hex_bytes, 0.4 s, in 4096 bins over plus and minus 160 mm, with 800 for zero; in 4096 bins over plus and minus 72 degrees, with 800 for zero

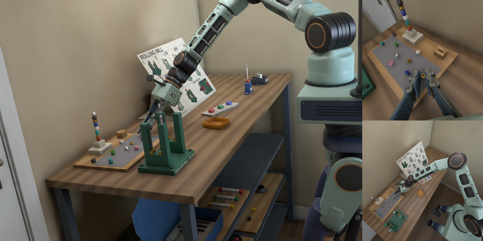R -188 478 1393, -61 71 -35, -50 0 86, 12. Base. Camera 516, -4 31 95, 99 12 0

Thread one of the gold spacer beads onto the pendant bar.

87A8056D1800800800EE9800800800
